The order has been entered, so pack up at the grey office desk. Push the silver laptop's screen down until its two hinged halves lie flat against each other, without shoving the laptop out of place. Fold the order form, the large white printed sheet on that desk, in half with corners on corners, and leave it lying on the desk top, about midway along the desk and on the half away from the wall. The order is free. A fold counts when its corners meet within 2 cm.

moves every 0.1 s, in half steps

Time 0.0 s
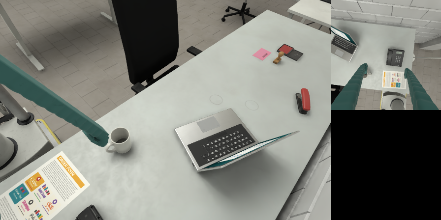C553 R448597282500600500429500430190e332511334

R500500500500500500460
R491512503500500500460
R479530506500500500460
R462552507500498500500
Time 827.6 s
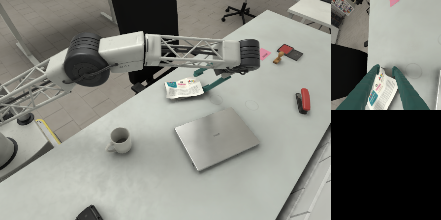C553 R557686444485582555545556430065e445597370

hold
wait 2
R497514503498496501496
R499518503493494498491
R499520503489492498500
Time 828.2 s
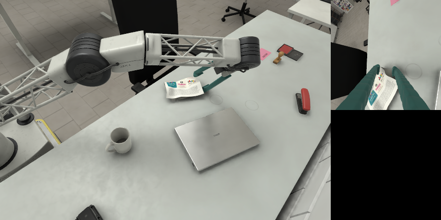C553 R557686444485584552546553429063e445598372

R498520501489490498489
R498518501488490496500
R498518501485492495500
R498520501480494492500
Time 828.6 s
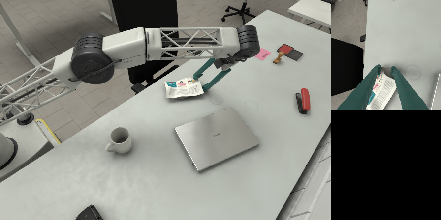C553 R557688444485589542553543427051e446600378

R498522501478496491500
R499524503474498488500
R499524503474498488497
R500526500474498488500
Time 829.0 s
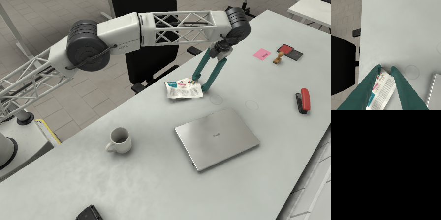C553 R556690445491596525557526422051e441594388

R501526497472500487500
R499526503470500488500
R497526503472500489500
R498522501483500494500
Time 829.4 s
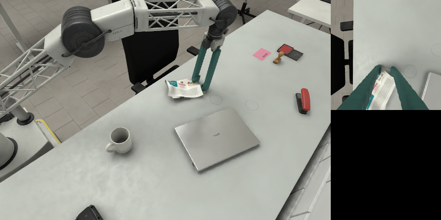C553 R556692445499600508558507419047e434589399

hold
hold
R501516497
R499518498499500498500
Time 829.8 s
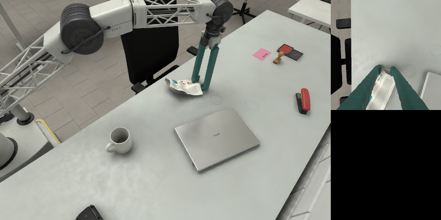C553 R556692445501600502558501419048e434589401

R499518498497500497500
R499518498
hold
hold
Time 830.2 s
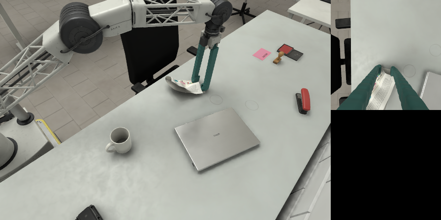C553 R556692445502600501558500419048e433588401

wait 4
R500518500
hold
hold
hold
R502518499499500498507
hold
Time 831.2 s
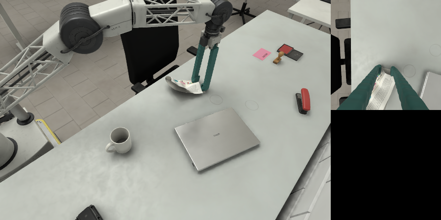C553 R556692445502600501558500419048e433589401

R499520498
hold
R500518500
hold
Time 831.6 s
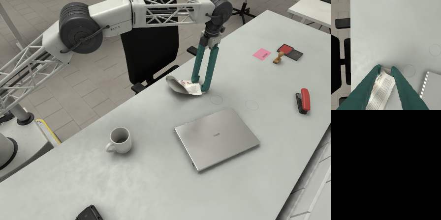C553 R556692444502600501558500419053e433588401

R498518501497500499506
R499518503
hold
R499518503499500498500
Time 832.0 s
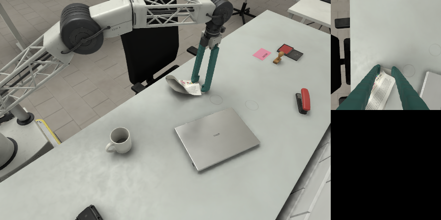C553 R557692444501600501558500419058e433589401

R499520503499500498505
R498520505
R499520503
hold
R499518503
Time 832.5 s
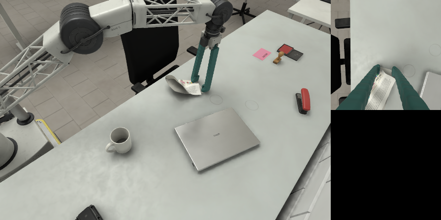C553 R557693444502600501558500419062e433589401

hold
R499520504
hold
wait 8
R499516504493500494500
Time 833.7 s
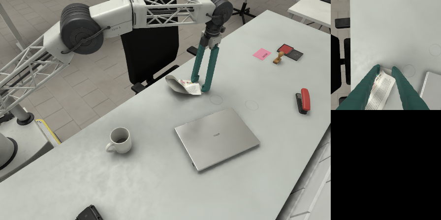C553 R557693444501600501558500419062e433589401

R498514505488500490500
R498510507486500484500
R498510505483500483500
R497508503483504483500
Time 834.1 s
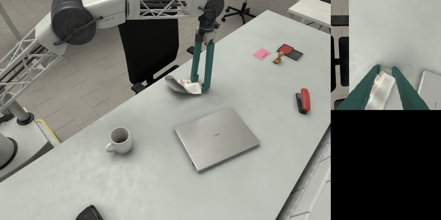C553 R556691445509599493558489419063e428583405

R497508503482506485500
R498508501480506486500
R498508501480506486500
R498508501479508484500
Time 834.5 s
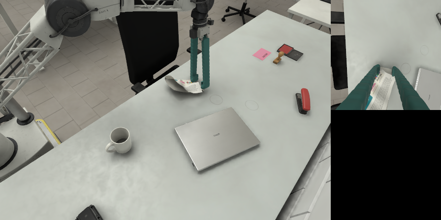C553 R556690445515597483554477419063e422579411

R497508499482510485500
R496510499485514488497
R494512496491520493500
R493514494494526496500
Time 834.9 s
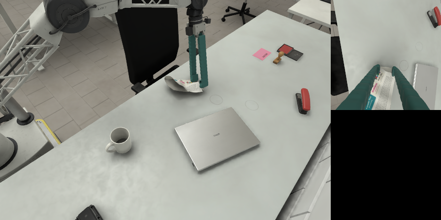C553 R554689444518595474543468415063e420579416

R493516494495526498500
R493516494495526498500
R493514492495526498500
R493514492495528498500
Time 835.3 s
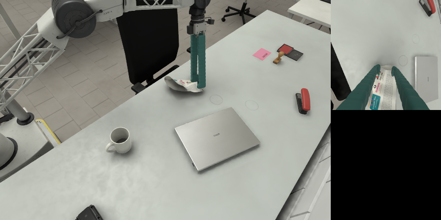C553 R553689444513595470527468409060e423585418

R493514492495528498500
R493516492496526499500
R495516491497524499497
R497520492506516500500
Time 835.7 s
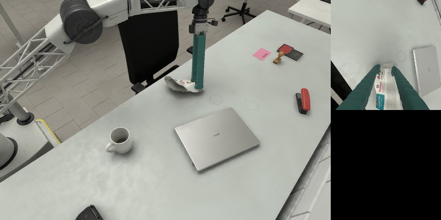C553 R551689443508595470511469406059e427591419

R500524494515508501500
R501526496522502503500
R501528496524500502500
R501528496526500501500
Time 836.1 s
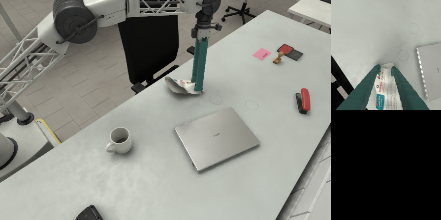C553 R551691442505599486510486402057e427584409

R501528497526500501500
R501524497515502501500
R500520500504502501500
hold
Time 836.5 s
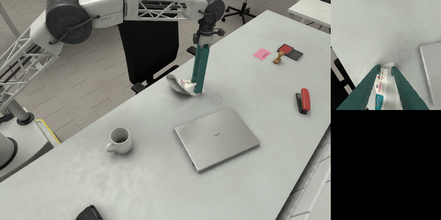C553 R551692442504600498510497401056e427579401

hold
hold
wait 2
R501518504497500497494
R500518506497500497490
